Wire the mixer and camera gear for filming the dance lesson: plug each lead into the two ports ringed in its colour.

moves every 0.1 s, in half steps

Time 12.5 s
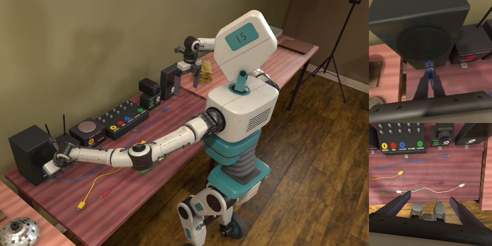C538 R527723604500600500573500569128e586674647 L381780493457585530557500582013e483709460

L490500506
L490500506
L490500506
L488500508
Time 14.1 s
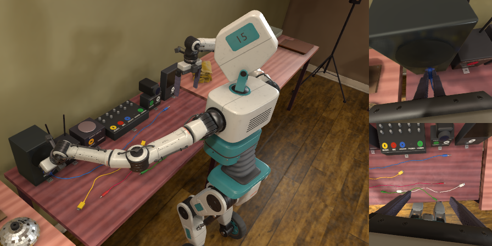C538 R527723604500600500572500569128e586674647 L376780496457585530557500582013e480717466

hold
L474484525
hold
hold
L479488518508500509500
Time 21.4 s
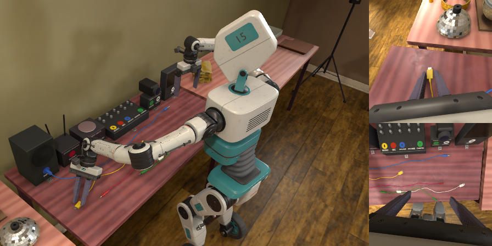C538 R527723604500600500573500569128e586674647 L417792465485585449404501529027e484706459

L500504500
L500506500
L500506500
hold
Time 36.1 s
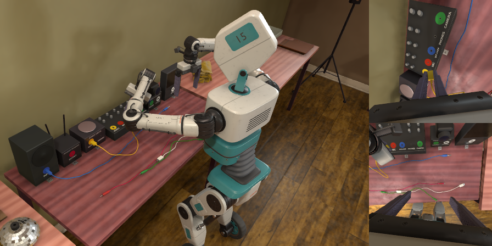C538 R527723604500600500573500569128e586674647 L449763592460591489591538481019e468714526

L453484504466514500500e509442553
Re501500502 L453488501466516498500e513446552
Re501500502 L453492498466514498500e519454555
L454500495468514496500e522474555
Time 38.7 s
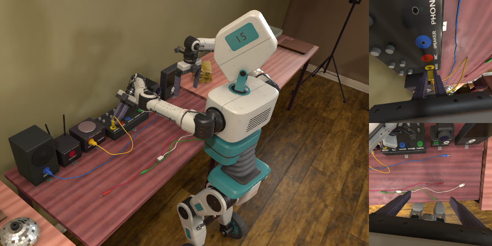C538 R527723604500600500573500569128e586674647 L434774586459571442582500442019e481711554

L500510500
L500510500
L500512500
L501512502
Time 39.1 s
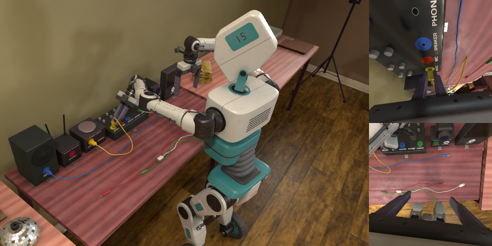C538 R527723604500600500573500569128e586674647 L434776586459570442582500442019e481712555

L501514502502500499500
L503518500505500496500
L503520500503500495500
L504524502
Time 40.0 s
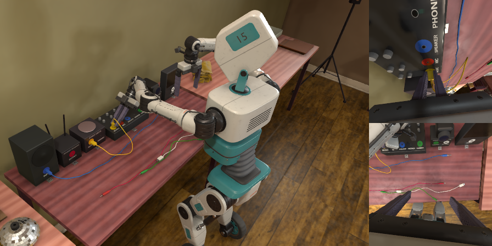C538 R527723604500600500573500569128e586674647 L434778586459570442582500442019e482713555

L503512500503500497500
L500506500502500499500
L500500500500500500500
L500498500
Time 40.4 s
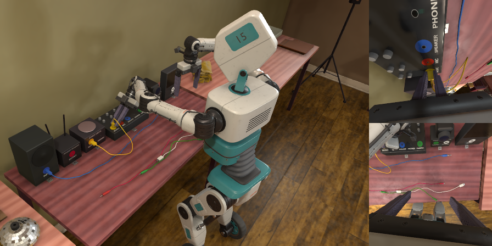C538 R527723604500600500573500569128e586674647 L434778586459570442582500442019e482713555

hold
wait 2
L500500500500500500516
hold
hold
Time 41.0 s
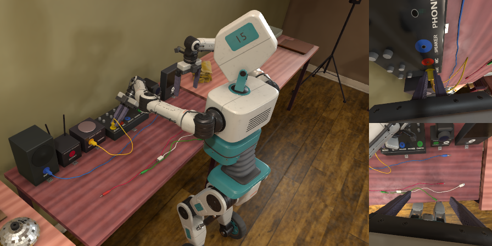C538 R527723604500600500573500569128e586674647 L434778586459571442582500442019e481713555

hold
hold
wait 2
L501500502
L504490507
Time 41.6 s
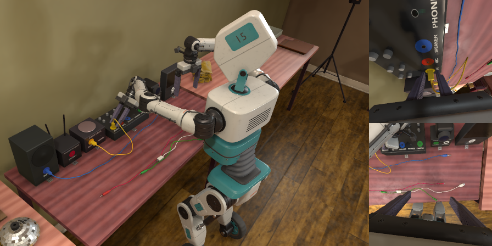C538 R527723604500600500573500569128e586674647 L434778586459570442582500442035e482713555

L510476512
L516448510
L519424497e484446482
Re500500500 L517418467e466424455
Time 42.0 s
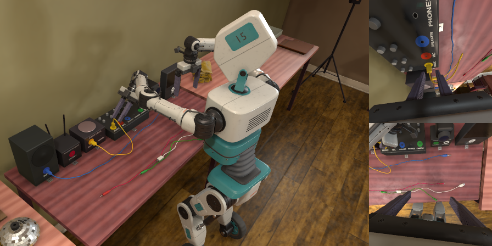C538 R527723604500600500573500569128e586674647 L437769588459571442581500442035e480706554

L513426436500500500497e460414429
L511444411500502500500e461414412
L510458401e471418406
L509470394499502498500e481428405
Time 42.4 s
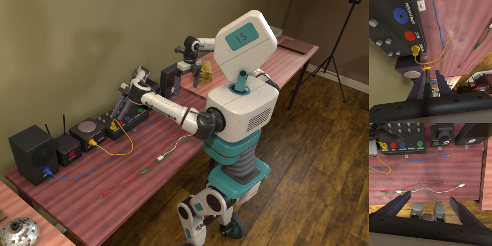C538 R527723604500600500573500569128e586674647 L440754570457570444580502440032e472688536

L508480390499502496500e483452398
L507488388499502496500e485478391
L505494390499502498500e489494390
L504500391500502500500e495504388
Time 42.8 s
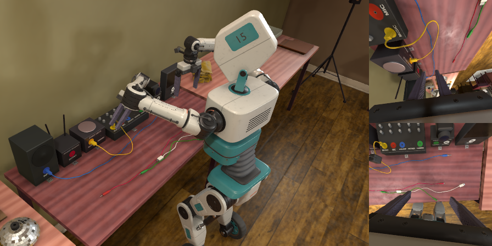C538 R527723604500600500572500569128e586674647 L441750547456571445578501438032e469681512

L504504391499502498497e502512387
L504510388499502498500e510524386
L502514390499502498500e518532384
L502520392499502498500
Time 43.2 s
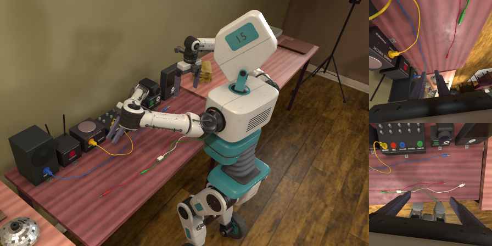C538 R527723604500600500573500569128e586674647 L442752525455571446577501436029e471686486

L503526397500502500500
L503534400500504500500
L504542401
Re500502500 L503552405497504500497e570578410
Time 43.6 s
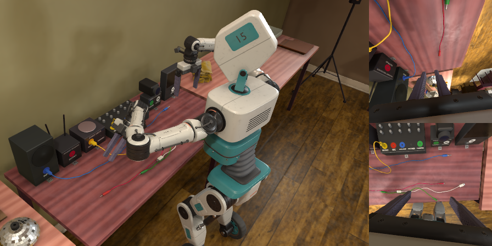C538 R527723604500600500573500569128e586674647 L442760500454572448575501434029e482702461

L502560414497504500497e569550424
L501572425498504501500e561518442
L501578446501504502500e541500465
L499564469500504500500e518494484
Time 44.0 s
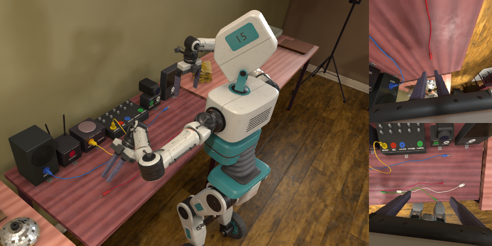C538 R527723604500600500573500569128e586674648 L443775484452572449573500431026e495708448

L500544487e502492496
L503524497
hold
hold
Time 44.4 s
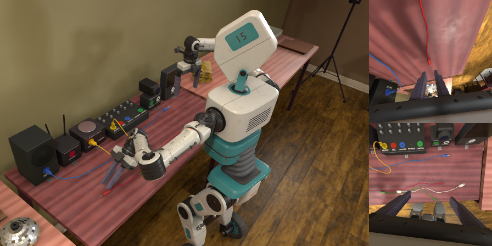C538 R527723604500600500573500569128e586674647 L443781482452572450572500431026e495707448

L500500500
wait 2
L500516500
L499534498502502499500
L499544498
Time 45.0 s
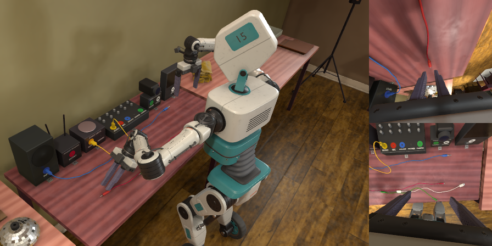C538 R527723604500600500573500569128e586674647 L443785482452572450572500430026e494707449

L500546497500502500500
L502534499
L501520502
hold
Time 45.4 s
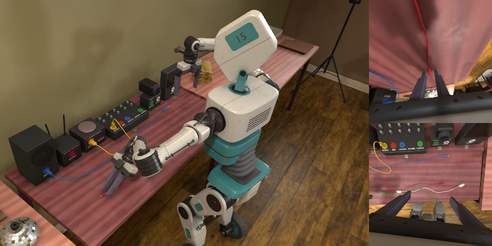C538 R527723604500600500573500569128e586674647 L443792482451572450571500430026e491707452

L500502500
hold
hold
L500500500500500500475
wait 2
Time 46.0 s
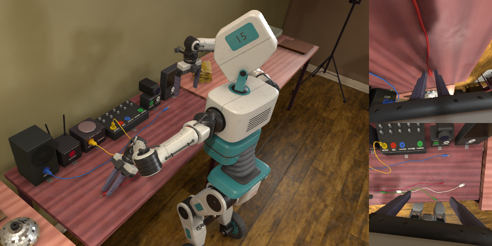C538 R527723604500600500573500569128e586674647 L443792482451572451571500430026e491707452

hold
hold
hold
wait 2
L500486500
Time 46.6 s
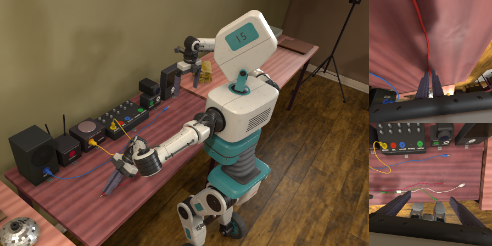C538 R527723604500600500573500569128e586674647 L443792482451572451571500430010e491707452

L498470501502504499500
L492460507502514493500
L488456513502522490500
L481462521504528489500
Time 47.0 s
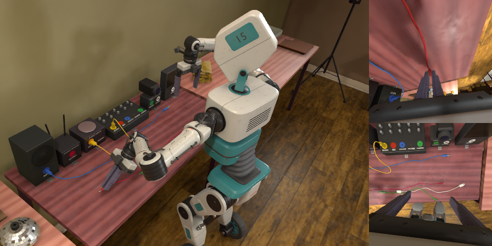C538 R527723604500600500573500569128e586674647 L441784483450575456564498423010e497707446

L474472528506532489500
L468482533505532490500
L466488534505534490500
L468492536505534493500
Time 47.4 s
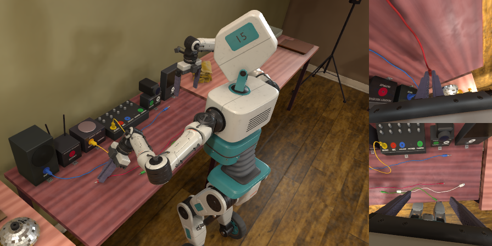C538 R527723604500600500573500569128e586674647 L435780491448581472543497410010e501707444

L468492533506534495500
L466496534505536496500
L468498536503536497500
L466498537504534499500
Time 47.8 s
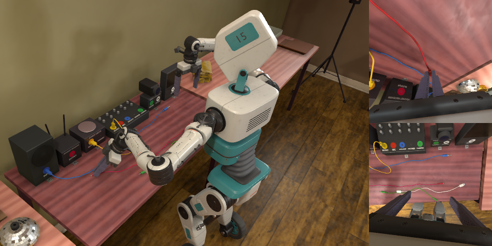C538 R527723604500600500573500569128e586674647 L428779498445583489518498402010e502706443

L465498536506534500500
L466498534504536502500
L468500536504536505500
L466500534504534505500e497504503
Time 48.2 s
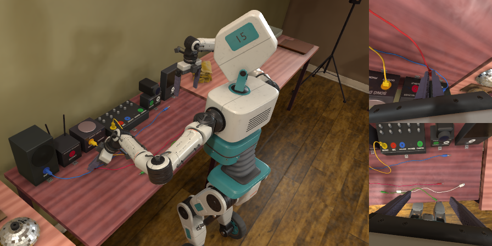C538 R527723604500600500573500569128e586674647 L420779506444583506491502400010e502705443

L466502534502534506500e494504502
L466502534504534507500e492504507
L466502534504534510500e490500506
L465500533505534512500
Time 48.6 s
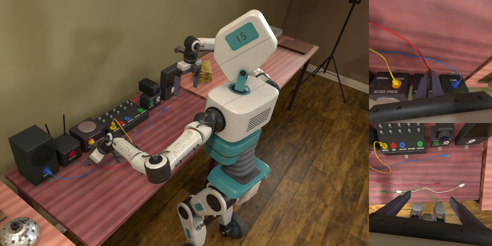C538 R527723604500600500573500569128e586674648 L412779514443579523466503406010e499706445

L465502530503532513500
L464500531503530513500
L467502529502526511500
L474500519499516508500
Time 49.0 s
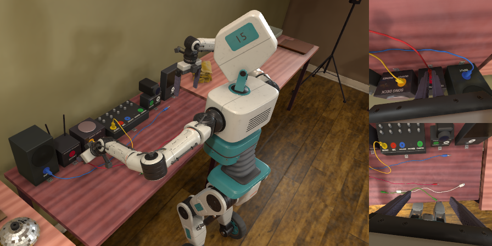C538 R527723604500600500573500569128e586674647 L405779521443573538445501416010e496705447

L482498513500508506500
hold
L498500501
hold
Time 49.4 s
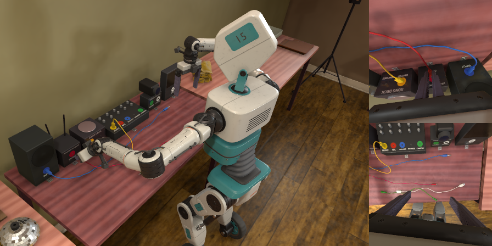C538 R527723604500600500573500569128e586674647 L402779522443572540442500418010e494705449

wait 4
L498500501
L493500504
L490500506
L490500506
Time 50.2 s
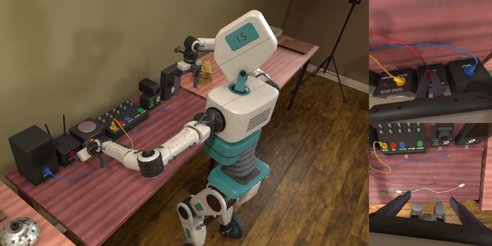C538 R527723604500600500573500569128e586674647 L401779523443572540442500418010e493705450

L492500507
L492500507
L490500506
L490500506
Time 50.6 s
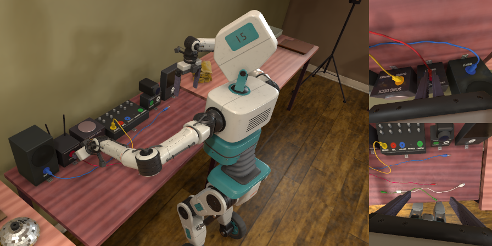C538 R527723604500600500573500569128e586674647 L399779524443572540442500418010e491705451

L491500508
L491498508
L491496508501500502500
L491494511503500503500
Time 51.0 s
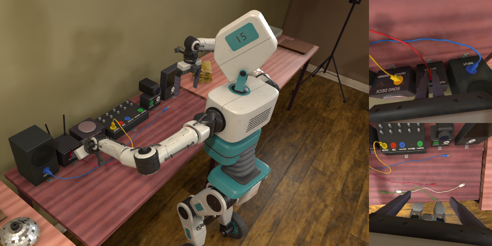C538 R527723604500600500572500569128e586674647 L398779525443572539443500418010e489705453

L489492512504502505500
L488490513504502505500
L489488515505502506500
L486486517
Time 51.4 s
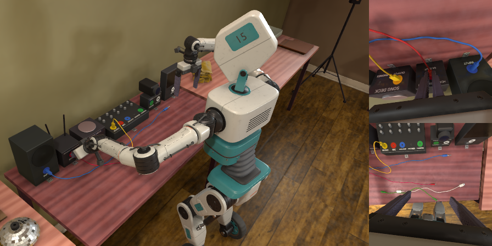C538 R527723604500600500572500569128e586674647 L397780526443572540443500418010e489705453

L484484519
L484484519507502508500
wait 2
L489488515505502506500
L492492509503502503500
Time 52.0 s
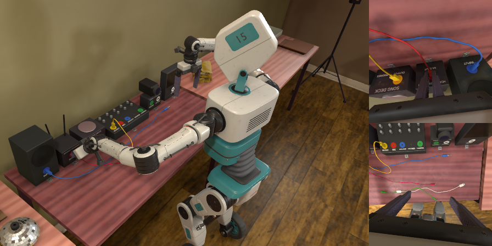C538 R527723604500600500573500569128e586674647 L397779526443572540443500418010e489705453

L497496503501500502500
L500500500500500500500
L502502499
hold
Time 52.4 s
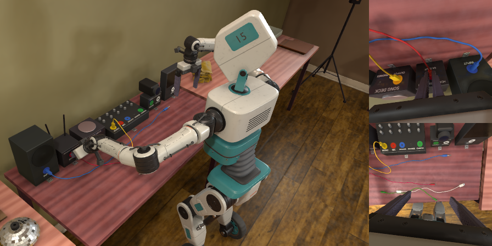C538 R527723604500600500573500569128e586674647 L397780526443572540442500418010e489705453

hold
hold
R500510500502508499493e500492497 L500502500499500498516
R501522502505516496477e500488494
R504534502509524495500 L500502500
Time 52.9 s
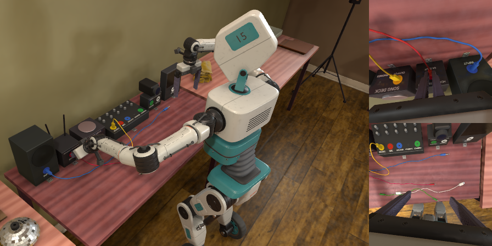C538 R527726604502600501576498564128e586673647 L397780526444573539442500418020e489705454

R504542502510530494464 L498500501
R504546502512532495500
R503548503512532495485
R503548503511534498500
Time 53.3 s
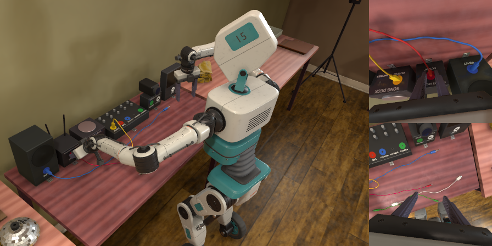C538 R528736605507599509589490544081e582674645 L397780526444573539442500418026e488705454

R504548502511534498490 L502498499
R505548503513532497500 L508490493
R504548502513532497490 L518480490502498499500
R504546502514532498500 L538464489508494493500e536506471
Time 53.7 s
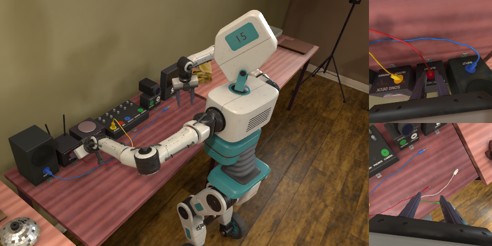C538 R529747605513598516597484519061e578676642 L399778525444573539443500418026e491705452

R503546503516532500490 L556454491512492487500
R503546503516532500500 L572454501517488480500
R504548502514532501490 L580460513519486476500
R504548502515532503500 L582464524519484473500
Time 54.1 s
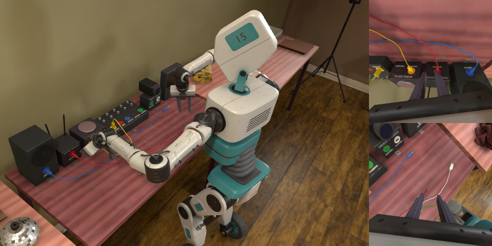C538 R530757606518595524598483492041e573679638 L413768525450575543452517414026e500706444

R503546503517532501490e479508476 L584468530519484473500e528508484
R503546503517530501500 L584472533519484473500e524512488
R503548500517530504495 L583476534519484473500
R503548500517530504500 L582478537518484471500
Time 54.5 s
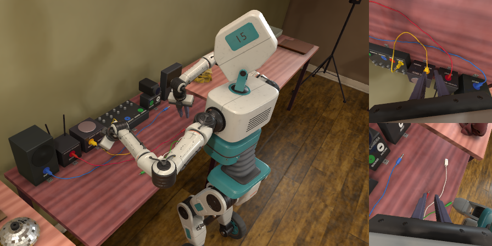C538 R530768606524592531594487467026e568682632 L432761532459577548468537413026e506707441

R504548502517530504500 L582480537516486473500
R501546502518530506500 L566482530513488478500
R501546502518528506500 L545488522508492485500
R501538502515522505500 L523494512505496490500
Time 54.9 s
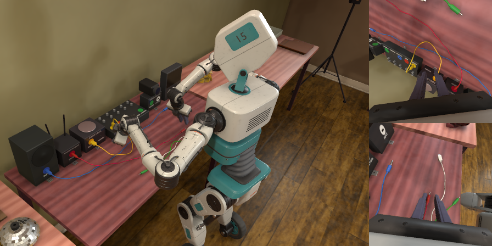C538 R531778607529588538584496445026e563688627 L446757538467579552484549415026e508707439

R500528500511514504500e491530492
Re496520498 L501500502
R500504500
R500500500500500500500
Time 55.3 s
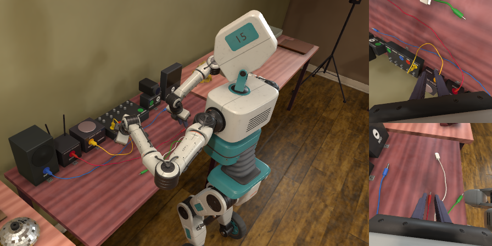C538 R531782607530587540580500440026e562692625 L447757539468579552485550415026e508707439

hold
hold
R500516500500502500500
R500534500
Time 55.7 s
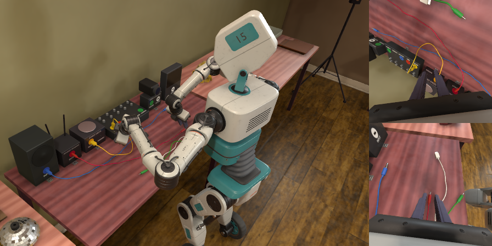C538 R531784607530587540579500439026e561692625 L447757539468579552485550415026e508707439

R500544500500502500500e496538501
R498544501e499550508
R500534500500502500500e500534503
R500520500e499516498
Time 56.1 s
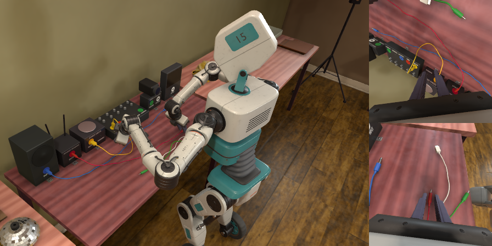C538 R531793607531586539578500438026e561701625 L447757539468579552485550415026e508708439

hold
R500502500
hold
hold
R500498500500500500474
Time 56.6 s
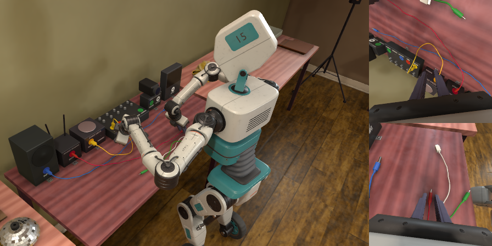C538 R531793607531586540578500438026e561702625 L447757539468579552485550415026e508707439

hold
R500500500
hold
hold
